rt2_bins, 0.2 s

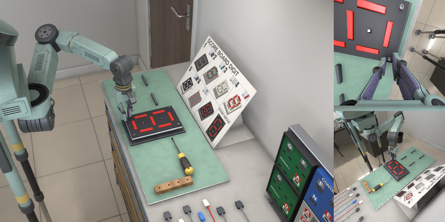R 567 43 66, 0 0 -100, -98 -21 0, 15. Base. Camera 333 -1082 1115, 26 69 -67, 94 -34 0

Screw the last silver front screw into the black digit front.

0 126 127 128 126 128 219 223 128 128 128
